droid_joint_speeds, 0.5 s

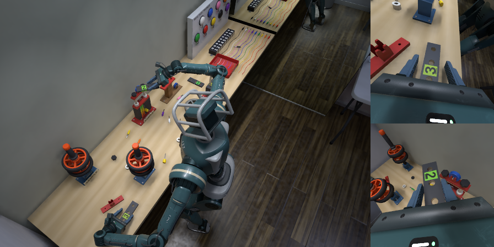R joints 108 88 -82 121 -79 55 3, 462 -298 379, 71 45 -55, 54 -84 1, 44. L joints 14 56 -13 68 112 -103 70, 367 384 33, -16 -83 -53, -98 19 0, 66. Torso joints 371. Base. Camera -110 690 1521, 19 -55 -81, -95 -32 -1

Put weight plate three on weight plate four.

[0.00, 0.00, 0.00, 0.00, 0.00, 0.00, 0.00, 0.69, 0.03, -0.05, -0.04, -0.09, -0.05, 0.01, -0.07, 0.40, 0.000, 0.000, 0.000, 0.000]
